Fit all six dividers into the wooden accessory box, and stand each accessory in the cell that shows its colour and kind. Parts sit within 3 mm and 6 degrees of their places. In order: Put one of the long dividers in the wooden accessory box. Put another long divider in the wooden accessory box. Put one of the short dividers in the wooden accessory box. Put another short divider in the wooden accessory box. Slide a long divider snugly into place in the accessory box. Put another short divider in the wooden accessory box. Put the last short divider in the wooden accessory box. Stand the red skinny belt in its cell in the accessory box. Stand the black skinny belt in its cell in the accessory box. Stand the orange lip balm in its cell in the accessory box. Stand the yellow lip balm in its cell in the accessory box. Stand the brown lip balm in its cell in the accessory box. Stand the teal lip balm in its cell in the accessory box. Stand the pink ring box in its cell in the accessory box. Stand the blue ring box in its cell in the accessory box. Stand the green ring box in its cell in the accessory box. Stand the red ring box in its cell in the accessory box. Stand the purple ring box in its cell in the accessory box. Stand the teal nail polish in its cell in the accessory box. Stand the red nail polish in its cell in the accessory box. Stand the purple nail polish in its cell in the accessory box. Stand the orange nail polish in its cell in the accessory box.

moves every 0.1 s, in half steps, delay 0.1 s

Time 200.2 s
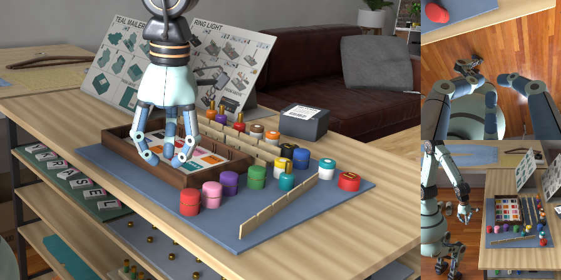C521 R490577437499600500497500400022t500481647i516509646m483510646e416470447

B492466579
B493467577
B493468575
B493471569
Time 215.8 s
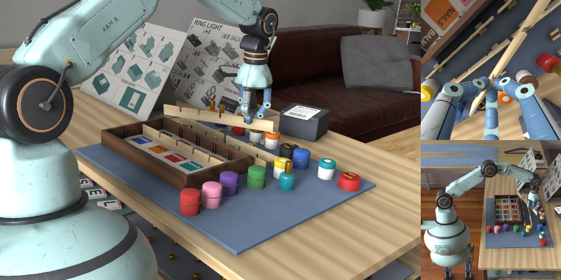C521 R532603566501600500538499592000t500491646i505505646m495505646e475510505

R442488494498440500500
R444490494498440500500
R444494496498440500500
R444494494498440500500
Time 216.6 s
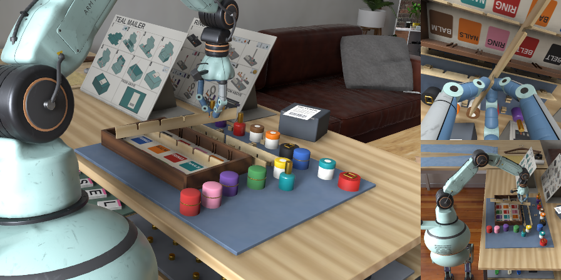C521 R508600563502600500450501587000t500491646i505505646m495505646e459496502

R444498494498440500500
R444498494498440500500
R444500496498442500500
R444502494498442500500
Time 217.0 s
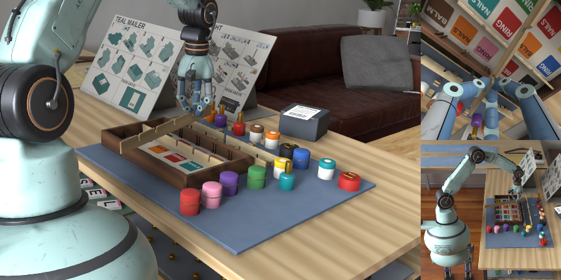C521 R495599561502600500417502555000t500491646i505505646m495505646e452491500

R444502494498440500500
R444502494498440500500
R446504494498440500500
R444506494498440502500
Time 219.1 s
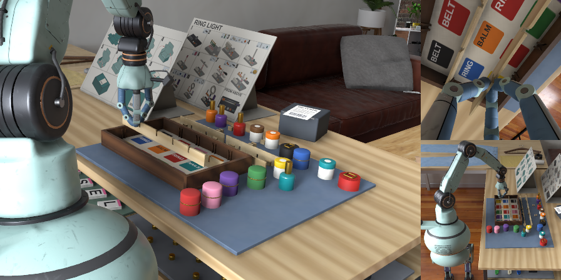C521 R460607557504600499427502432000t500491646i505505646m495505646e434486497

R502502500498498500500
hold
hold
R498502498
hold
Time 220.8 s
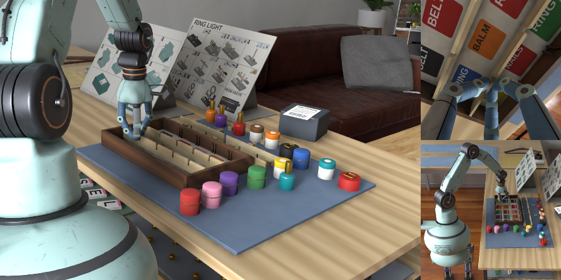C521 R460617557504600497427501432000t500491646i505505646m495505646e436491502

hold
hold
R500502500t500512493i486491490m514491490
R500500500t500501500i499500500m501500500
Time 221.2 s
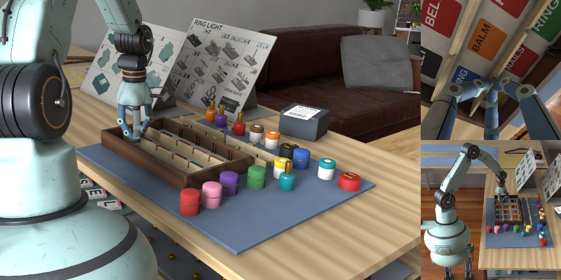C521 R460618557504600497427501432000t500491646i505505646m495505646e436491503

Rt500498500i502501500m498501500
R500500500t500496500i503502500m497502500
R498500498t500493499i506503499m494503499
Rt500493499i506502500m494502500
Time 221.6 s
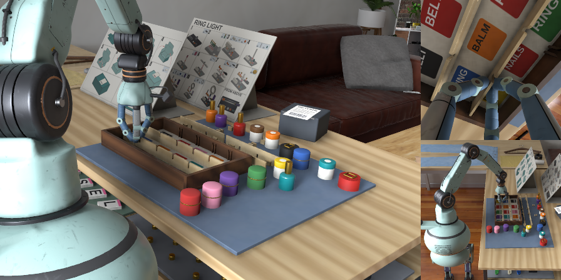C521 R460618557504600497427501432005t500487647i507506646m493506646e436491503

R498498500t500497500i506502501m494502501
hold
hold
Rt500501500i501500500m499500500
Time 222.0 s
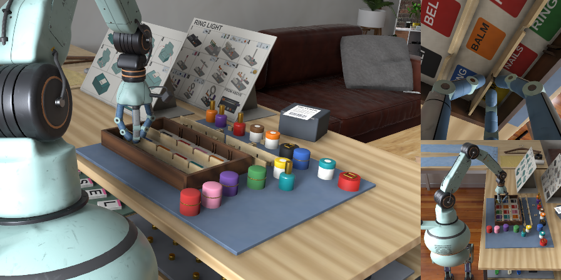C521 R460617557504600497427501432017t500482646i514509646m486509646e435491502

R500498500
R500490500
R502480500t500498500i502501500m498501500
R504464501500506500500
R510456503500516500500i502501500m498501500
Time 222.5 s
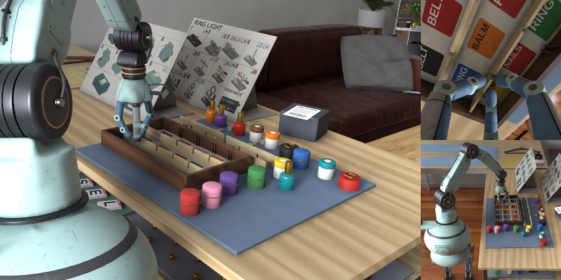C521 R460615557504600497427501432018t500483646i515509646m485509646e435490501

R521468511500536500500
R532488515502554500500
R536496517502562500500
R538498517502564500500
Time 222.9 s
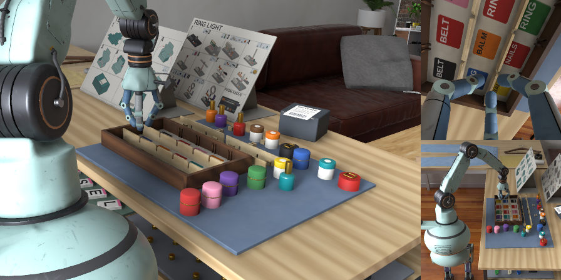C521 R464609559503600497412502453022t500481646i516510647m483510646e437489500

R536498517504562501500
R538500517504562499500
R538500519502564498500
R538500519502564500500
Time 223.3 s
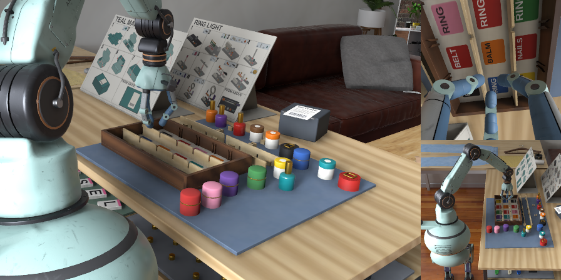C521 R472608563503600498400503499022t500481646i517510647m483510646e441491502

R536500517502564500500
R536500517502562500500
R536500517502562500500
R538502519502564498500
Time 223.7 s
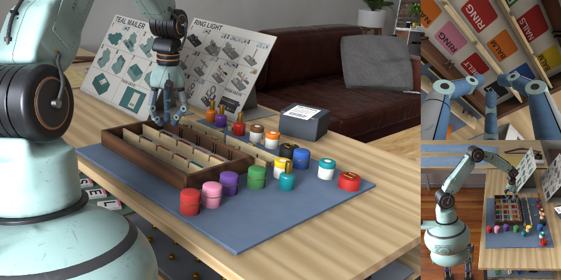C521 R480608567502600498411503545022t500481646i517510647m483510646e446495505

R538502519502564498500
R536502517502564500500
R536502517504562501500
R538502517502564500500
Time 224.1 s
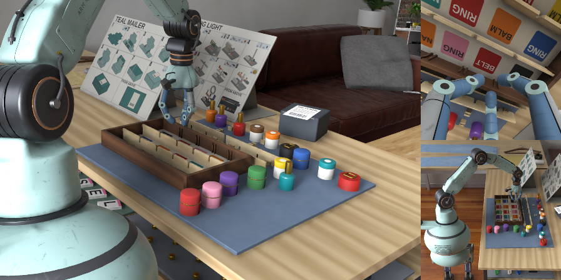C521 R488609571502600498442502582022t500481646i517510647m483510646e451499508

R538502517502564500500
R536504517502564500500
R536504517502564500500
R538504517502564500500
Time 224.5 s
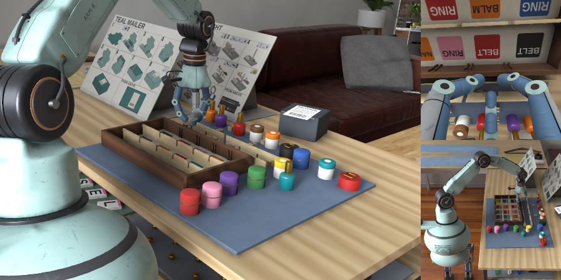C521 R496609575501600499487501599022t500481646i517510647m483510646e456504510

R538506519502564500500
R536506519502562500500
R536506517502562500500
R534508515500560500500
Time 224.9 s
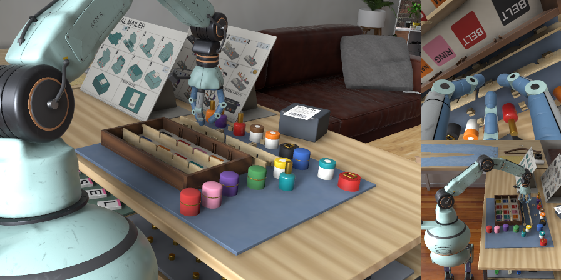C521 R504610579501600499535500594022t500481646i517510647m483510646e461511513

R530510514500550500500
R523510511502540500500
R515510506502526500500
R508510503500514500500
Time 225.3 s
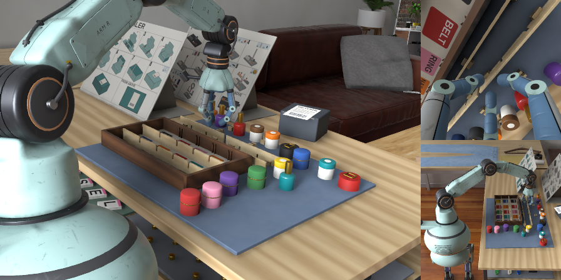C521 R511612582500600499568500573022t500481646i517510647m483510646e466517515

R504506503500506500500
hold
hold
R500500500500500500500
hold
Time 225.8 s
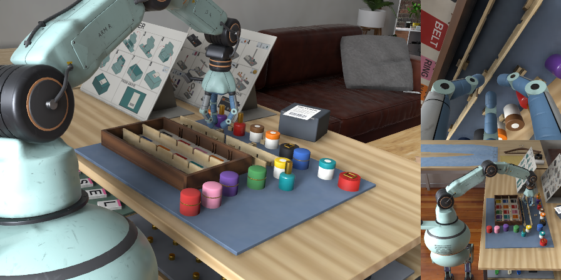C521 R512614583500600499573500568022t500481646i517510647m483510646e467519515

hold
R500514500
R500526500t500505500i496497500m504497500
R500526500
R500518502t500505500i496497500m504498500
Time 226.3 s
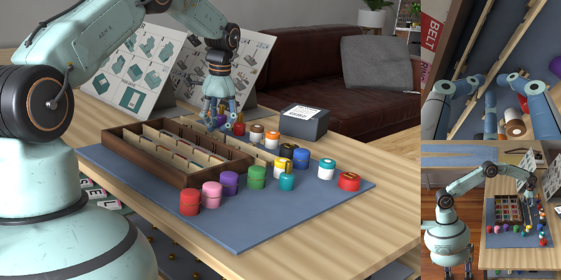C521 R512617583500600499573500568018t500483646i515509647m485509647e467521516

R500512500500502498500t500505500i495497500m504498500
R500508500t500505500m504498500
R500502500500500500500t500505500i495498500m504497500
Rt500499500i499500500m505497500
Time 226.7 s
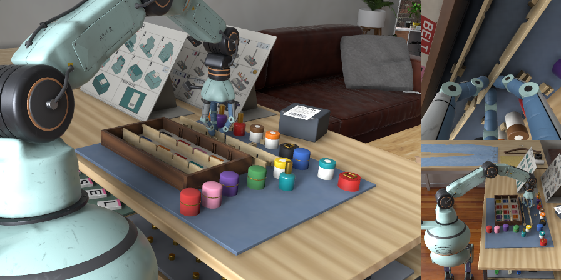C521 R512619583501600499573500568008t500489647i510506647m489507647e467522516

Rm505497499
Rt500499499m506496499
Rt500506497i494495496m506496496
Rt500516492i483489489m515491489
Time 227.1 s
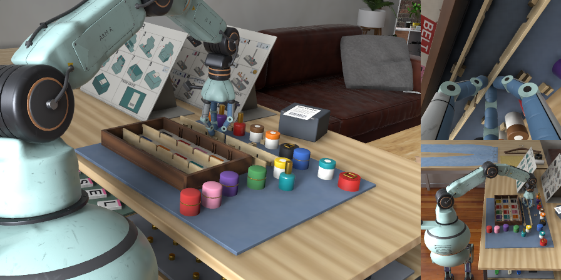C521 R512619583501600499573500568005t500487647i509506647m494504647e468522516

Rt500523487i474485481m523486481
Rt500524485i474484478m524484478
Rt500523486i475485479m525484478
R500492500t500522486
R500478500
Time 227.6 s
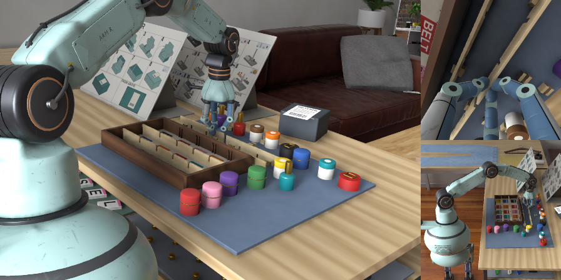C521 R512620583501600499573500568000t500490646i506504645m495504645e468522516

R500456498500498500500
R501438492500492500500
R500444470500470500500
R501460450498450500500
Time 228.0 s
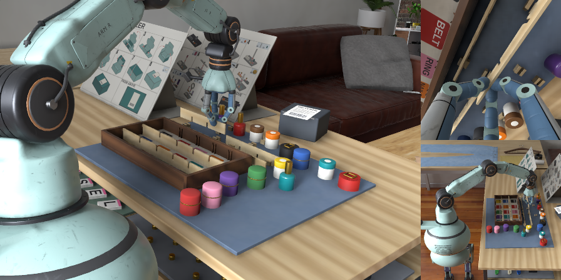C521 R512611582501600499571500570000t500490646i506504645m495504645e467517514

R500474439498440500500
R501484437498440500500
R501490437496440499500
R501492437496440501500
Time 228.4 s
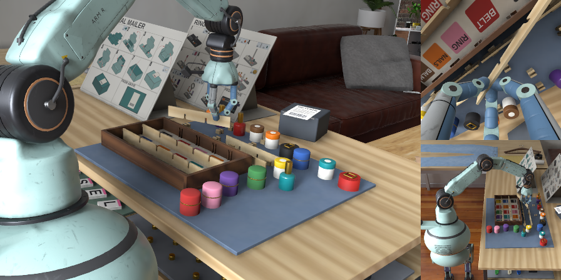C521 R512604570501600499537500593000t500490646i506504645m495504645e464504507

R501496437498440502500
R501498437498438502500
R501500437496438499500
R500502439496438499500
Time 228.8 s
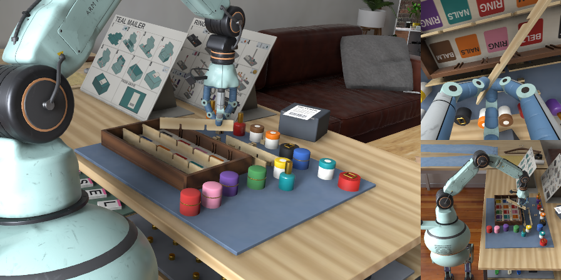C521 R513603556501600499492501600000t500490646i506504645m495504645e462496501

R500504439498440502500
R500508441498442502500
R501512452498450502500
R501512464498462502500
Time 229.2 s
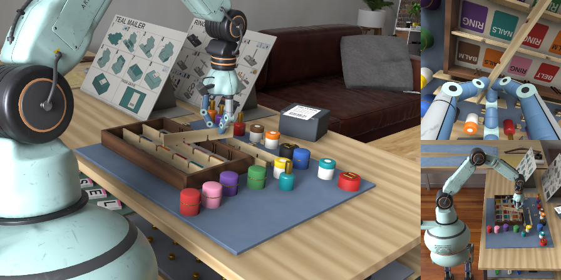C521 R513604543501600498449502586000t500490646i506504645m495504645e461490495

R499512476498476500500
R500512486498486500500
R501508494
R500504498
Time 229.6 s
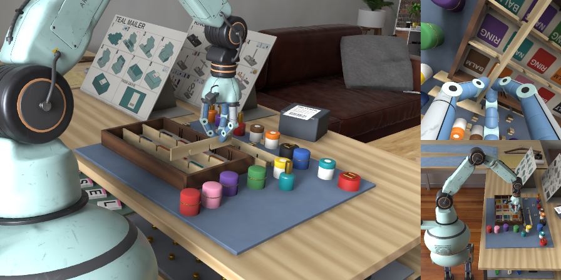C521 R513607537501600497432503573000t500490646i506504645m495504645e461489493

hold
hold
hold
R502500500
R502502500
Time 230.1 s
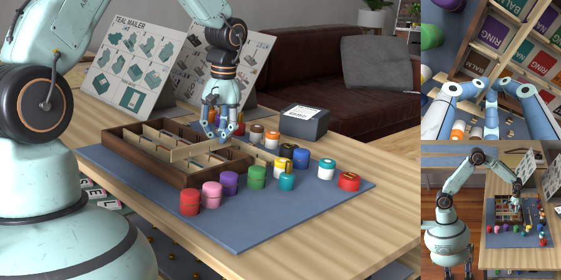C521 R513607537500600496432503573000t500490646i506504645m495504645e461490494

R502506500502498500500
R500510500
R500512500500500500500
R500512500
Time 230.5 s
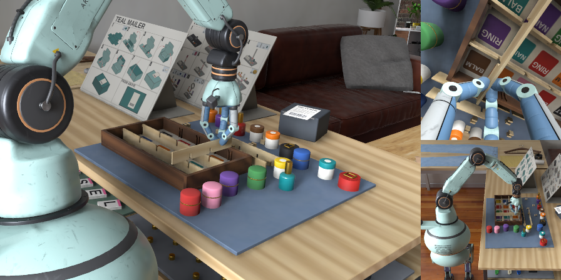C521 R513608537500600497431502573000t500490646i506504645m495504645e462490494

R500516500
R500520500
R500522500
R500524500
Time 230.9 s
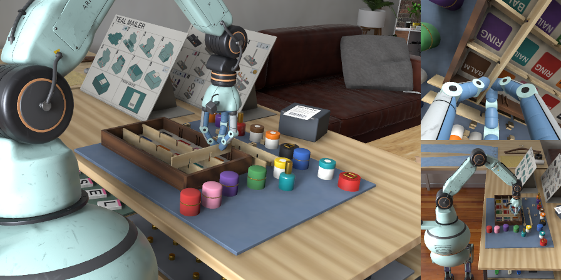C521 R513612537500600497431502573000t500490646i506504645m495504645e463492495

R500520500
R500516500
R500512500
R500510502
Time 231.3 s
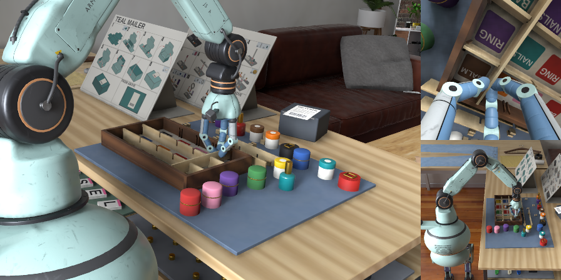C521 R513616537500600497431502573000t500490646i506504645m495504645e464494497

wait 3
R500500500t500517490i481488485m519488484
Rt500506497i493496496m507496496
Rt500499500i501500500m499500500
R498498502t500497500i503501500m498501500
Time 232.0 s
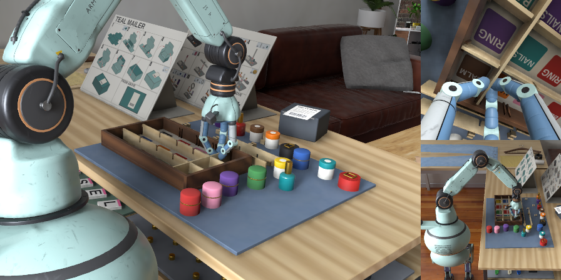C521 R513617537500600497431502573000t500490646i506505645m495504646e465494497

R498494502t500496500i504502500m496502500
R498492502t500494500i506503500m493503500
Rt500495500i505502501
R500498500t500498500i504502501m495502501
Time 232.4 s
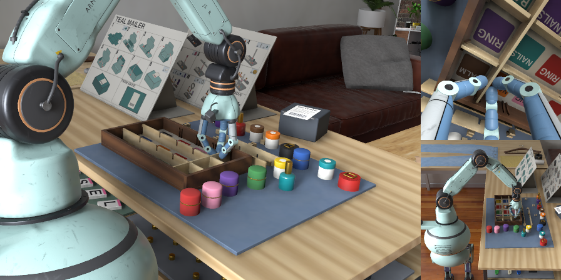C521 R513616537500600497431502573010t500484646i510507645m491507646e464494497

Rt500501500
Rt500501500
R500498500i501500500m499500500
R500492500
R502482500500502500500t500498500i503501500m497501500
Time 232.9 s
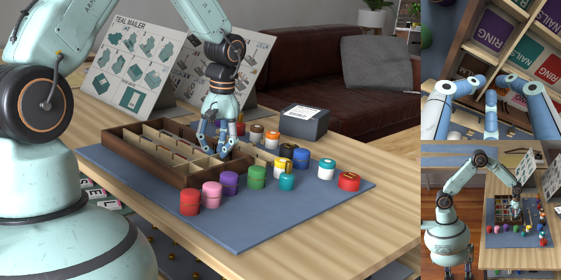C521 R512616537500600497431502573017t500483646i514508646m486508647e464493497

R508466501500510500500
R514456504502520500500
R527466508502536498500
R537482509500552498500
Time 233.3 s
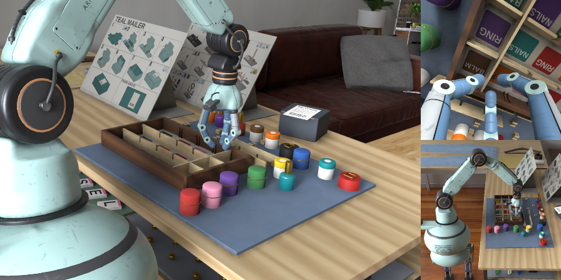C521 R514609538500600498437502578022t500481646i516509646m484509647e463491495

R543492512500558500500
R542494514502558500500
R543496512502558498500
R541498512502558498500
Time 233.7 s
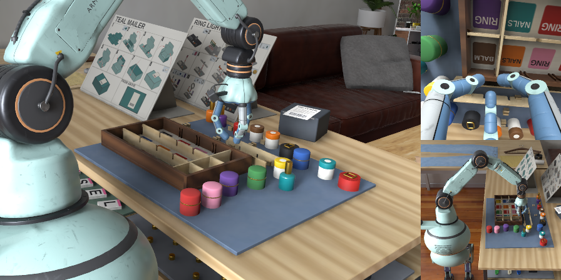C521 R523606540500600498474502597022t500481646i517510646m483509647e468494495

R543502512502558500500
R543504512502560500500
R543506512502560500500
R541508512502558498500
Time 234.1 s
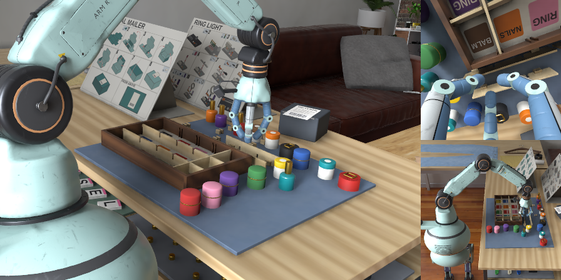C521 R532607543500600499518501598022t500481646i517510646m483509647e474499496

R543512512502556498500
R541514512502554500500
R533518509500546500500
R525520508500536500500
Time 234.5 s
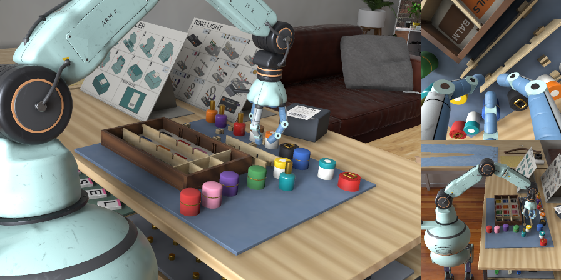C521 R541609546500600500558500581022t500481646i517510646m483509647e480506498

R515518506502524500500
R508516503502512498500
R504510501500504498500
R500504500
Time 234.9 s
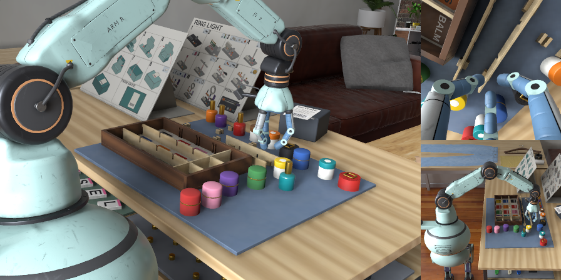C521 R545613547500600500573500569022t500481646i517510646m483509647e484510499

R500502500500500500500
hold
hold
hold
R500510500
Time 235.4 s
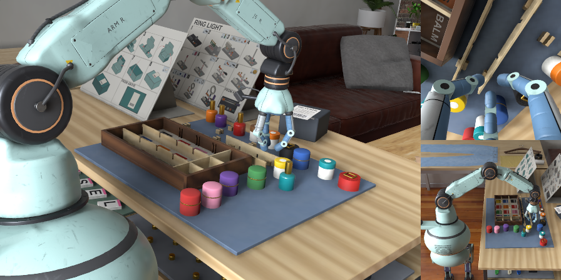C521 R545614547500600500573500568022t500481646i517510646m483509647e484511500

R500522500t500505500i496498500m505498500
R500524500
R500518500t500505500i496498500m505497500
R498512500t500505500i496498500m505497500
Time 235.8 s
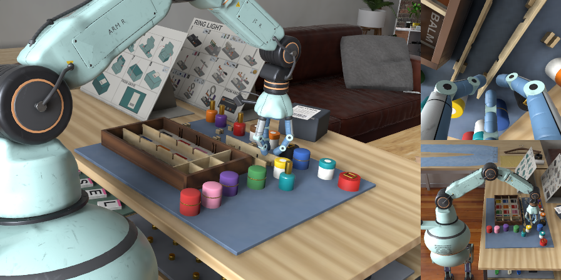C521 R545617547500600500573500568016t500484646i514508646m486508647e484512500

R500508500t500505500i496498500m505497500
Rt500505500i496498500m505497500
Rt500499500i496497500m500499499
Ri496497500
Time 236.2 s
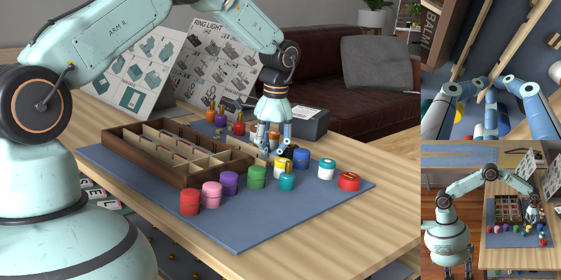C521 R545619547500600500573500568007t500489647i510507647m491506647e485513501

Rt500499499i495497499
Rt500506497i495497497m506496497
Rt500516492i486491489m517490490
Rt500523487i478486481m525485481
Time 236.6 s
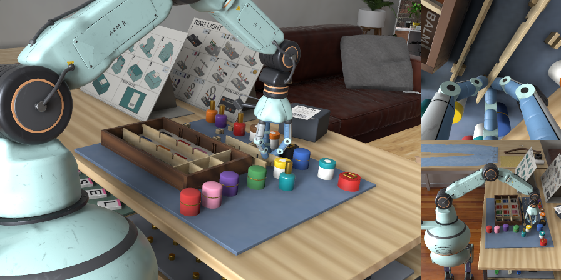C521 R545619547500600500573500568004t500487647i506505647m491505646e485513501

Rt500524486i476484479m525484480
R500498500i475485479m525485479
R500490502t500522486
R500478502
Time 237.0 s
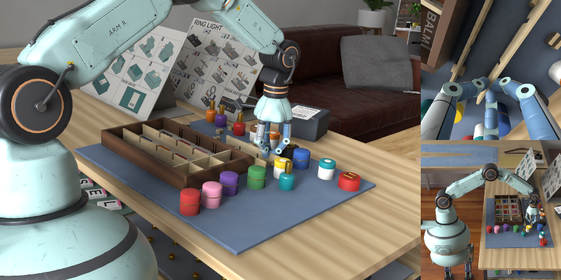C521 R545619547500600500573500568000t500490646i505504645m495504645e485513501

R498456500500498500500
R492440499500492500500
R472444500500472500500
R451460501498450500500
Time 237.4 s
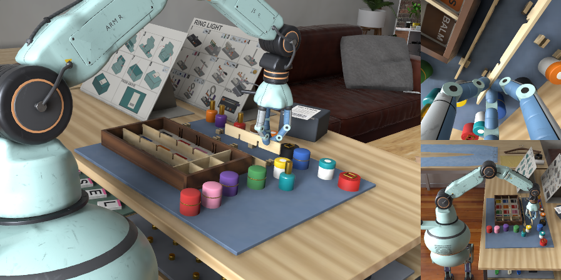C521 R544609547501600500569500572000t500491646i505505645m495505645e482509499

R443474502498440500500
R443484502498440502500
R443490502498440502500
R443494502498440502500
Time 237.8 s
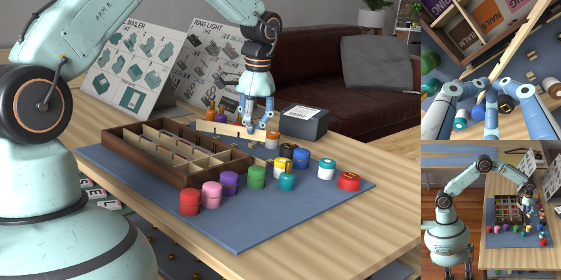C521 R532604547501600499532501595000t500491646i505505645m495505645e474500498

R443496500498438502500
R443498500498438500500
R443500502498440500500
R443502502498440502500
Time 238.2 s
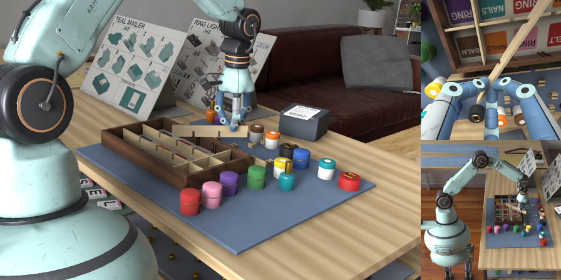C521 R519603547501600498485502599000t500491646i505505645m495505645e466494497

R445506500497440504500
R447508501498444502500
R455510502498452502500
R465512501498462502500
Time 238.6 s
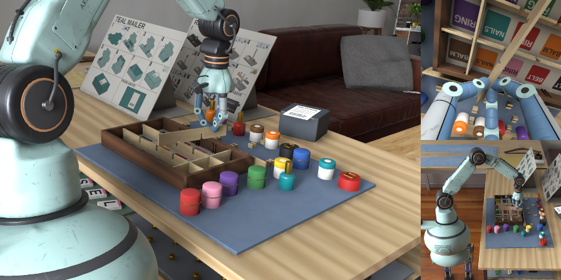C521 R507604547501600497445503584000t500491646i505505645m495505645e459491497

R478514501500476502500
R488514500500486500500
R494508501
hold
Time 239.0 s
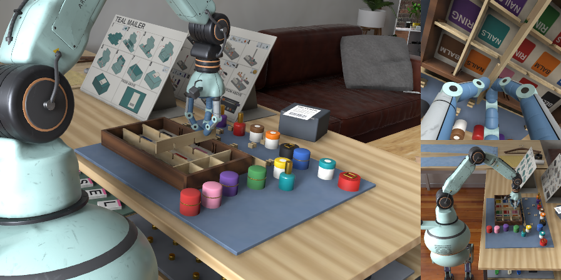C521 R503607547501600497432503573000t500491646i505505645m495505645e457491497

hold
hold
R502502498
R502504498502500502500
R502506498
